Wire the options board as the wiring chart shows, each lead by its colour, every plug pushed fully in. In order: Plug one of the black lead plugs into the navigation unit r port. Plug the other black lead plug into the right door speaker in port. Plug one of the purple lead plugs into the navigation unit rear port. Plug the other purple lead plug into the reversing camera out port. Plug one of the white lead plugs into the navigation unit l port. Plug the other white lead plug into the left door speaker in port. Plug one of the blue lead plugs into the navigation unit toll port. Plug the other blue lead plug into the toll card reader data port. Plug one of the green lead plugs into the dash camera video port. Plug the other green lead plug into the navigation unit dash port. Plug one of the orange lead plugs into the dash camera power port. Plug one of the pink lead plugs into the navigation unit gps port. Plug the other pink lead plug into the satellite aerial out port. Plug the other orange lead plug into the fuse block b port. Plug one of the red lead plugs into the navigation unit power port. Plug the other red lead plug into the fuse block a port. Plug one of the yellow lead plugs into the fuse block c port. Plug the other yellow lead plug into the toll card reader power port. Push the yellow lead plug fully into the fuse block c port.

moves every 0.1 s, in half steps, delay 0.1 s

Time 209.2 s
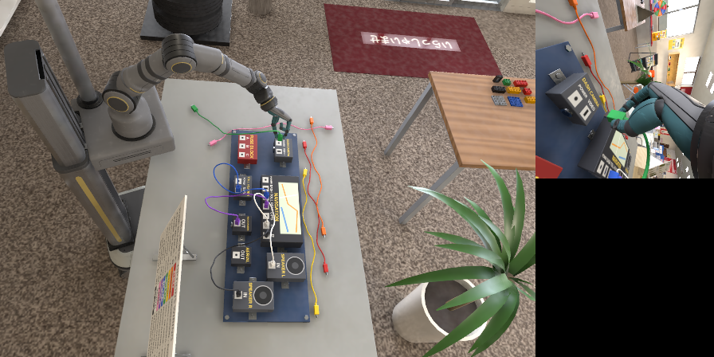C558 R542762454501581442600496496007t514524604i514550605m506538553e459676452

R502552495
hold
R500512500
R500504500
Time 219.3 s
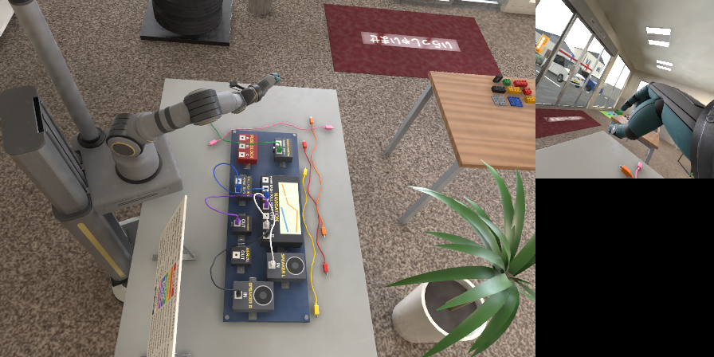C558 R535747506541563565567430525019t513518604i513561605m505537562e479685413

hold
hold
hold
hold
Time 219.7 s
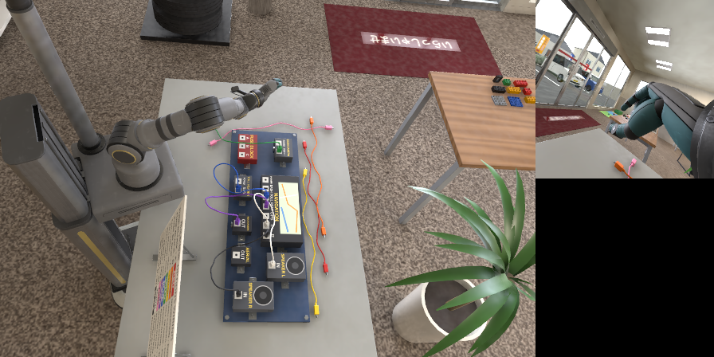C558 R536747502541563565567430526019t513518604i513561605m505537562e480685409

R497500497501498502500
R472510495505492511500
R444522492509484525500
R411536487511476539500
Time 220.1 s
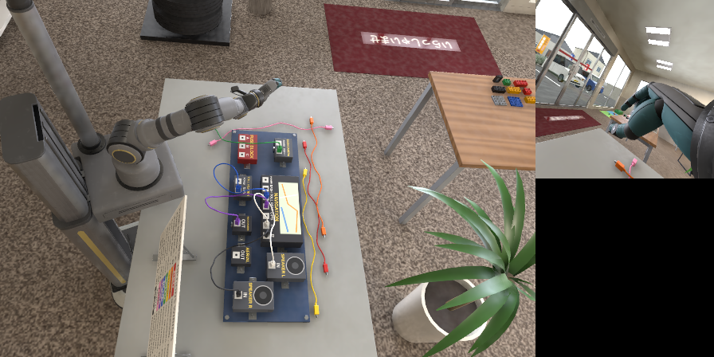C558 R536747502541564566567430526019t513518604i513561605m505537562e480685408

R390546483512470547500
R376552483511468554500
R369556481510468557500
R367556482507468556500
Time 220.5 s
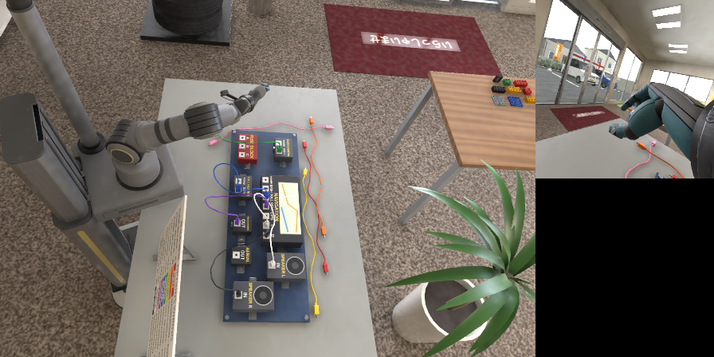C558 R520754501518566573577444531019t513518604i513561605m505537562e480685402

R366556483505470555500
R364556484500472555500e510536454
R364556484497474552500
R365556486493474549500
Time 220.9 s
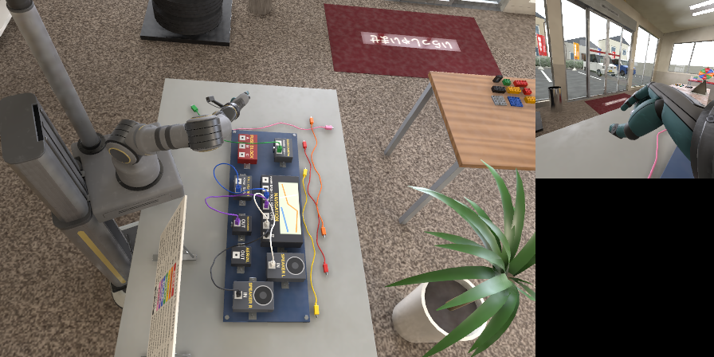C558 R502761499491564576583463541019t513518604i513561605m505537562e481689395

R365556486492474545500
R367558487489474540500
R376560487488476536500
R406564489489482525500
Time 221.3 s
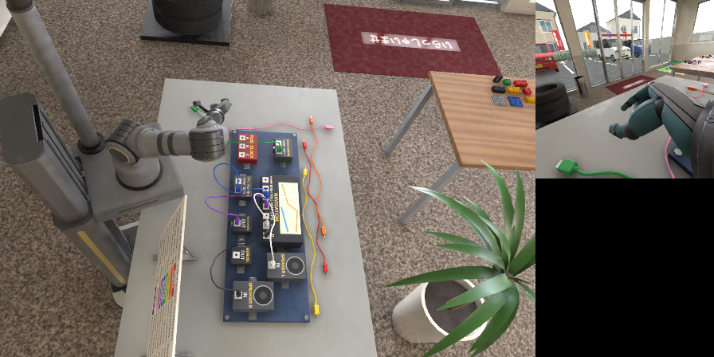C558 R481770497466561571584486552019t513518604i513561605m505537562e483694391

R442566493494488516500
R470550496
R488532499
hold
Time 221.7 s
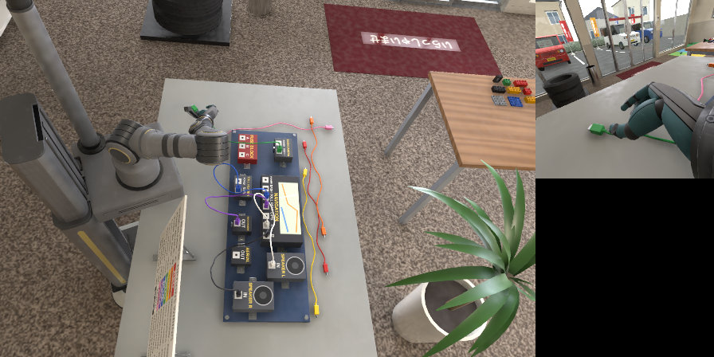C558 R466780495451559565580499561019t513518604i513561605m505537562e486702393

hold
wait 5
R501498497
hold
hold
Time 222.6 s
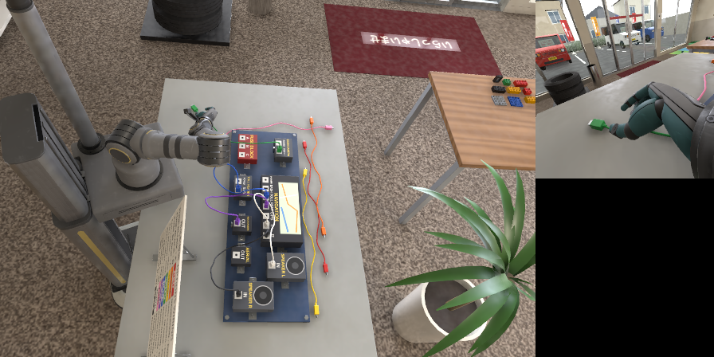C558 R465782495451558564579500561019t513518604i513561605m505537562e486703393

hold
hold
R487512519498498501500
R471524539498496501500
R458536558498494501500
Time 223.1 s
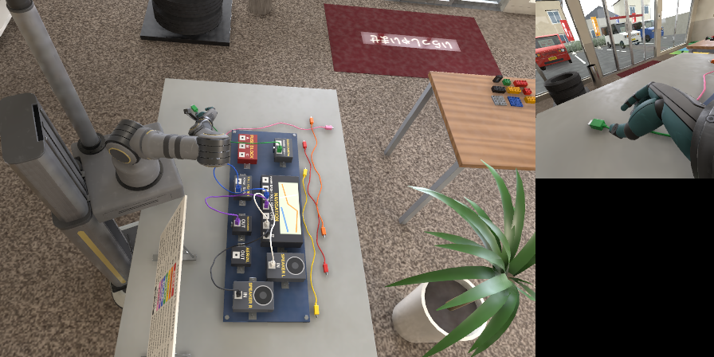C558 R465782495451559564579500561019t513518604i513561605m505537562e486703394

R455544561498494501500
R460546553
R471544537499496498500
R481532521
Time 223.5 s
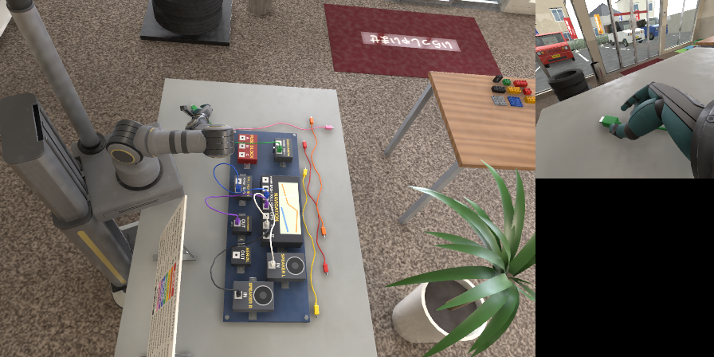C558 R459788504448559562577501564019t513518604i513561605m505537562e489709405

hold
hold
Rt500503500i500497500
Rt500505500i500495500
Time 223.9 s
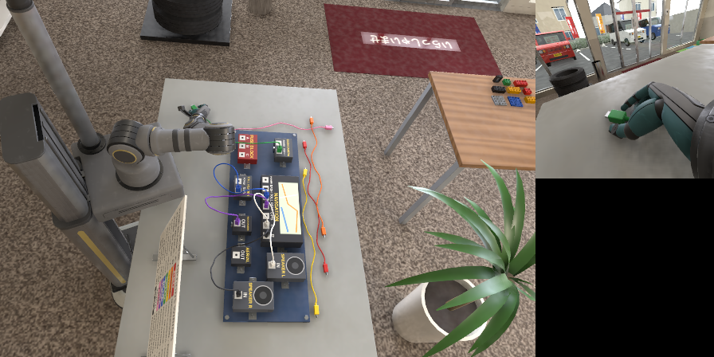C558 R457792506448559562577500564019t513518604i513561605m505537562e489712410

Rt500505500i500495500
Rt500505500i500494500
Rt500504500i500494500
Rt499504500i500494500
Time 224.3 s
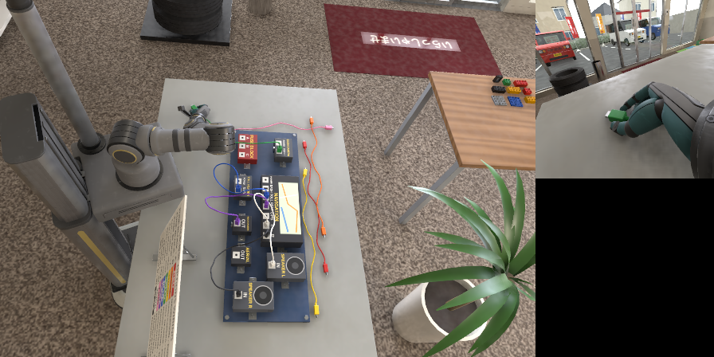C558 R457792506448559562577500564011t513523604i513556606m505537562e489712410

Rt500504500i501494500
Rt500504499i501494498
Rt501514495i502485494m500500498
Rt502519493i503481492m500500497
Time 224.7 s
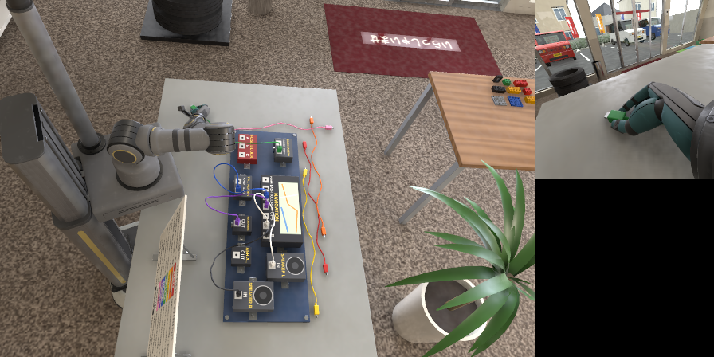C558 R457792506448559562577500564007t513525605i513552606m505537562e489712410

Rt501512496i502489496
Rm500500497
hold
Rm500500497
hold
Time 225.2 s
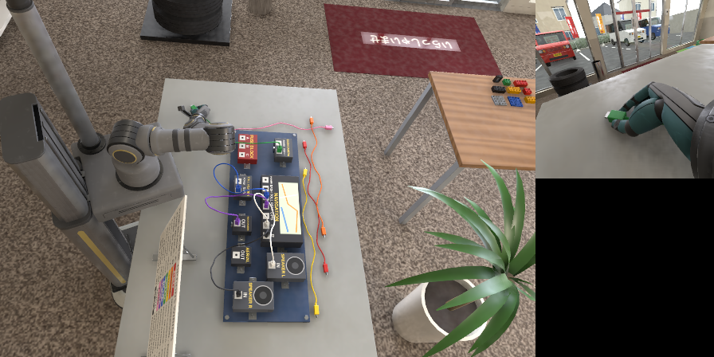C558 R457792506448559562577500564006t513526604i513551605m505537559e489712410

hold
R502474499m500500498
R503446501
R511418500499502494500
R523404498499506483500m500500498
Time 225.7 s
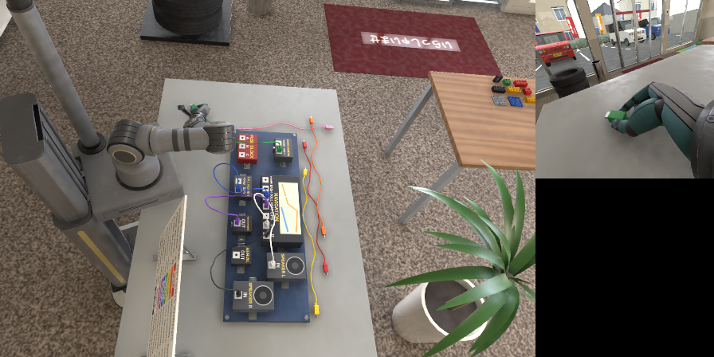C558 R457790506448559562577500564006t513526604i513551605m506537555e489710410

R544408496498510466500
R564418496497516449500
R580430493495520439500
R590436491492522433500t501514495i502487495m500501499
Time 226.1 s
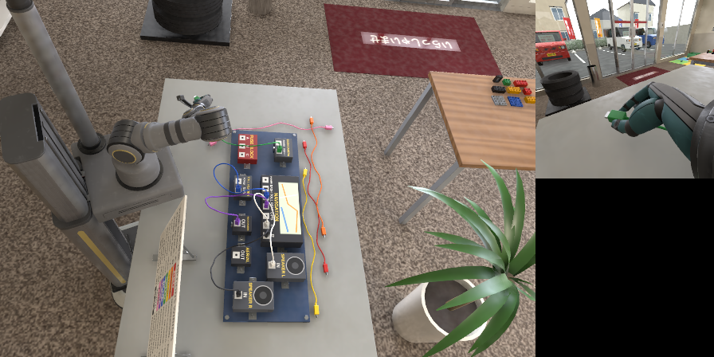C558 R462776506459566563579491561006t513526604i513551605m506537553e484694410

R596440486487524431500t502517494i503484494
R601442481485526432500t502519493i503482493
R604444474480530435500t502522492i503479491
R608446467476532436500t503524490i504477489
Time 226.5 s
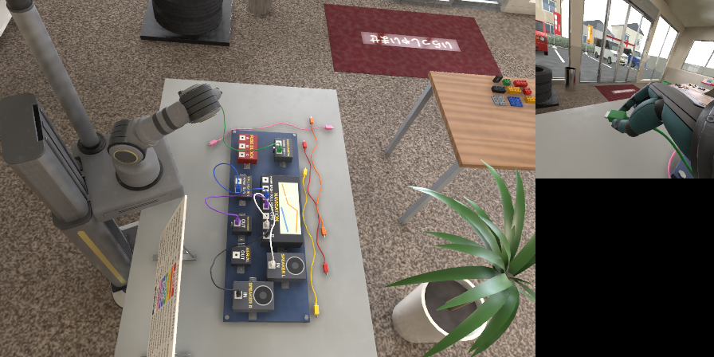C558 R477768504491578562578467553006t513526604i513551605m506538553e475679414

R613446459470536441500t503525489i504476488
R616446451464538444500e444452516
R616446442462540449500
R616448431459542457500
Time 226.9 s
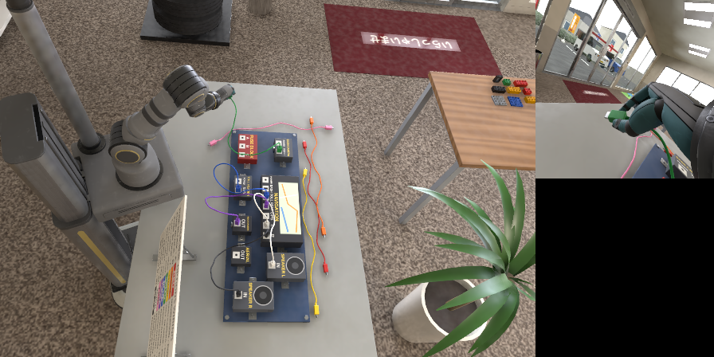C558 R494760499526583549573450546005t513527604i513551605m506538552e466670418

R614450421458544464500
R611452414457546471500
R607456405455546478500
R601460396456546485500
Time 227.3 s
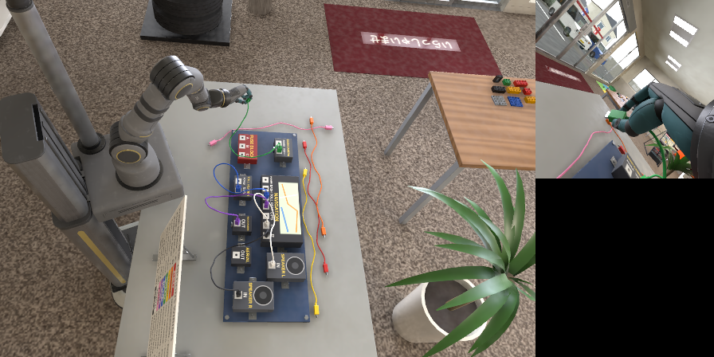C558 R512752487551583523571444542005t513527604i513551605m506538552e459665419

R592464387457546493500
R586470379459546501500
R577476372461546506500
R567482365464544512500e491492480
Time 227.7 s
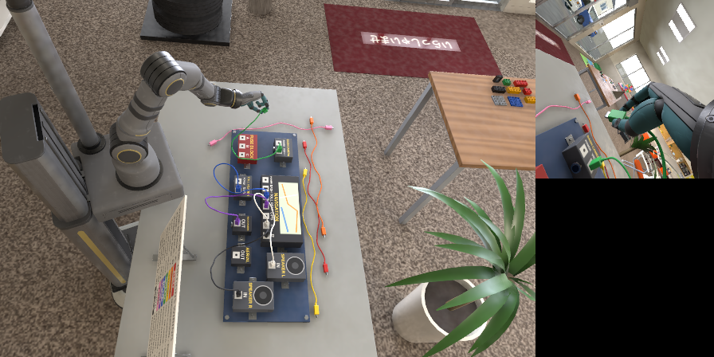C558 R526747470558581492577448537005t513527604i513551605m506538552e454662418

R554490360466544517500e492494477
R543496356468542523500
R529506354470540526500
R518516354472538530500
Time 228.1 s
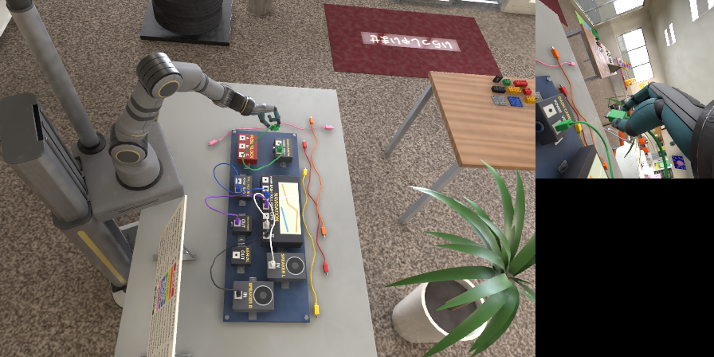C558 R535745449548581465588460527005t513527604i513551605m506538552e453661415

R503528354476534535500
R492540359478532538500
R479556365480530539500
R471572380483526540500
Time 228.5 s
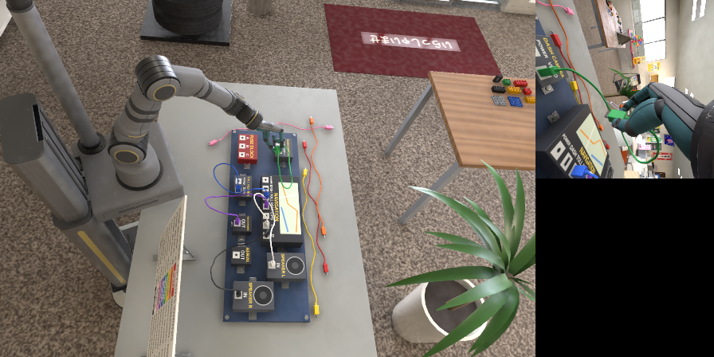C558 R536748427526581448597478514005t513527604i513551605m506538552e452660412

R472584407487520534500
R476588436492514526500t503521492i504479491
R486584464t502514496i502486495
R493576484t502510497i502489497
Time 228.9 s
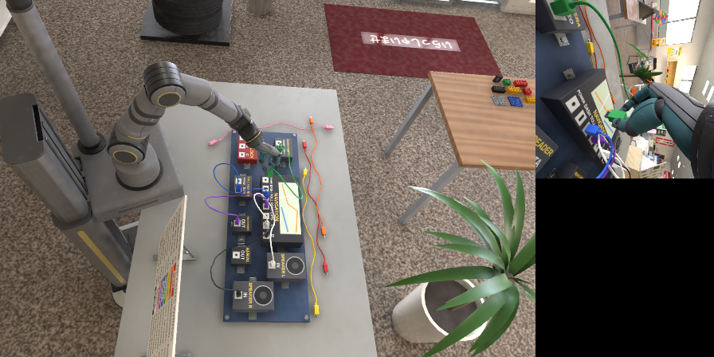C558 R531759411505580440600497503005t514527604i513551605m506538552e457663410

R497554493t501511497
Ri502489496
hold
hold
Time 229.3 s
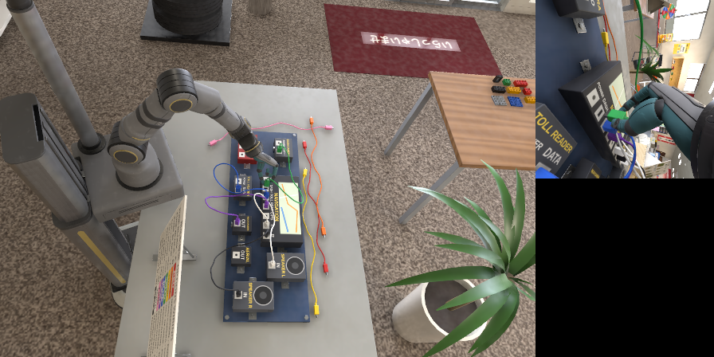C558 R530768409501579439600500502006t514526604i513551606m506538552e464667410

hold
hold
hold
hold
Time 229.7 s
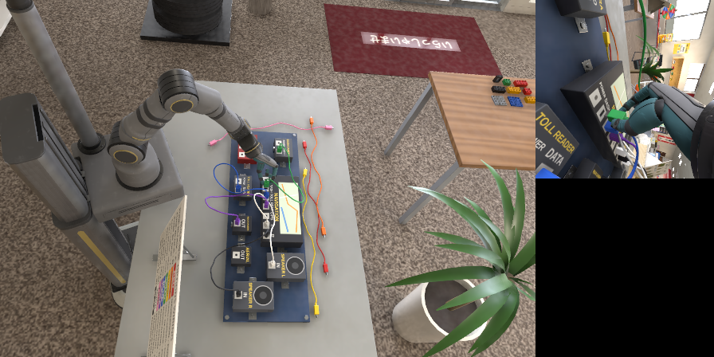C558 R530769409501579439600500502006t514526604i513551605m506538552e464667410

hold
R502504499496496502500
R504508498495492504500
R504510498495492504500
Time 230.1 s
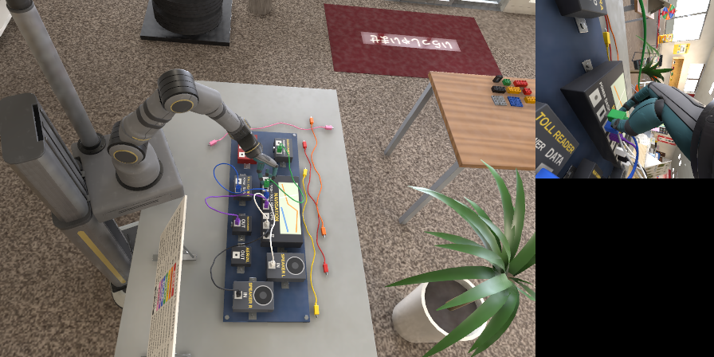C558 R530769409501579439600500502006t514526604i513551605m506538552e464667410

R502510499
R502508499
R500508500
R502508499
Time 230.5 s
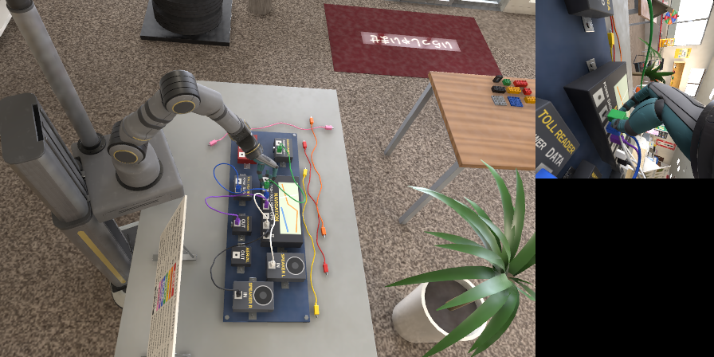C558 R530771409502578437600502505006t514526604i513551605m506538552e465668410

R500508500
hold
R500506500
Rt501514495i502487495
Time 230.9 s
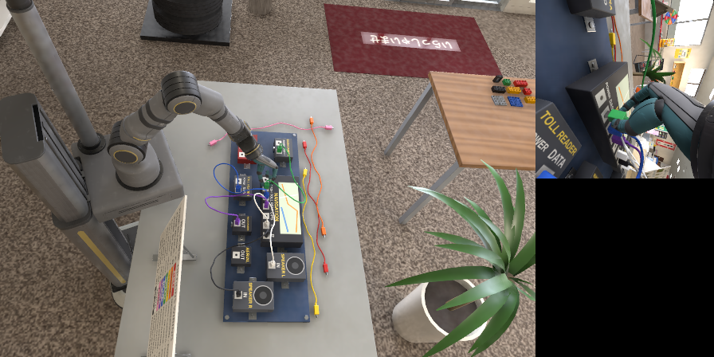C558 R530772409502578437600502505006t514526604i513551605m506538552e466669410

Rt501517494i502484494
Rt502519493i503482493
Rt503521492i504479491
Rt503523490i504477489
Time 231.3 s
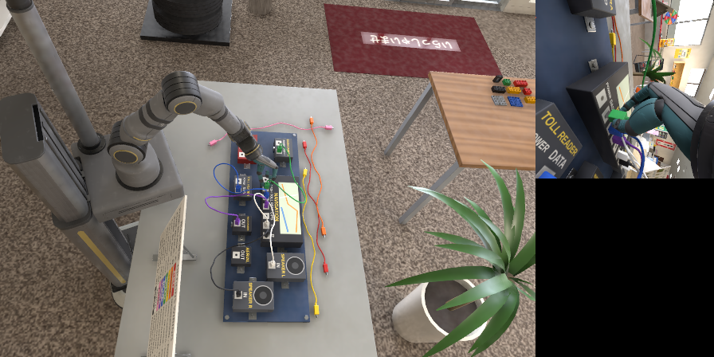C558 R530772409502578437600501505006t513527604i513551605m506538552e466669410

Rt503524490i505476489
hold
Ri504475488
hold
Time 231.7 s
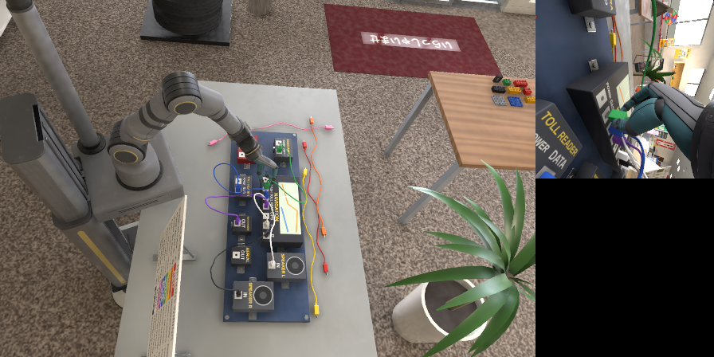C558 R530772409502578437600501505005t513527604i513551605m506538552e466669410

Rt504527487i505472486
R499506498t504530485i506470484e506504493
R499510498t505530485i506469483
R497514497
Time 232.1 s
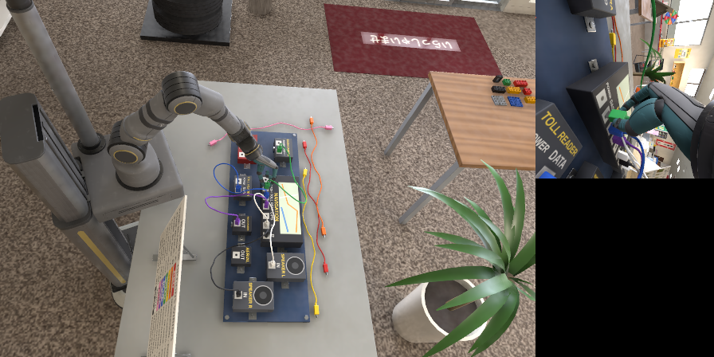C558 R530772409502578437600501505005t513528604i514551605m506538552e466669410

R495516498
R492520497
R492522497
R492522497
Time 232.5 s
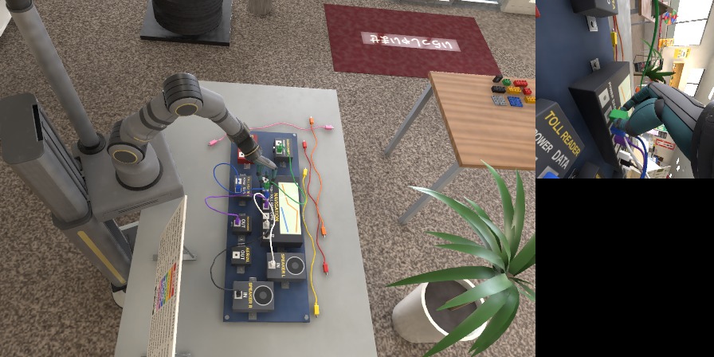C558 R530773409503578437600501505004t512528603i513552605m506538552e467670410

R493522499
R495520498
Rt504529485i507468482
hold
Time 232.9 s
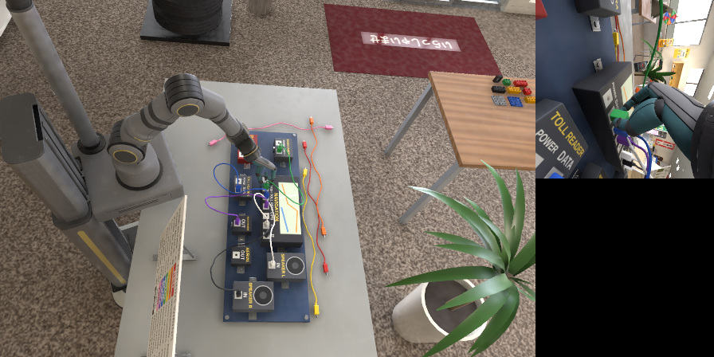C558 R530775409503578437600500505004t512529603i513552605m506538552e468670410

hold
hold
hold
R499508498t502515494i503482493
R500504500t501500500i500499500
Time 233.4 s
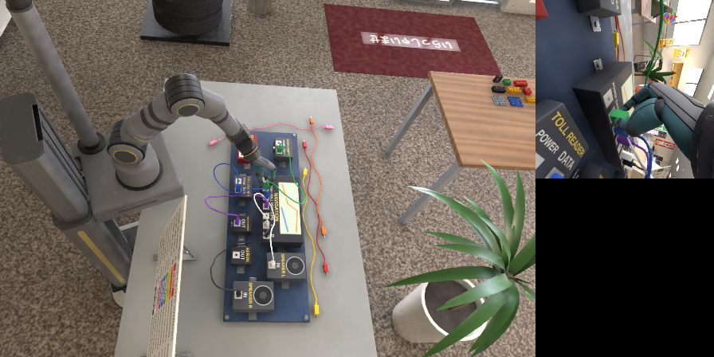C558 R530775409503578437600500505004t511529603i513552605m506538552e468671410

Rt500499500i500501500
R502502499t500498500i500501500
Rt500498500i500501500
Rt500498500i500502500
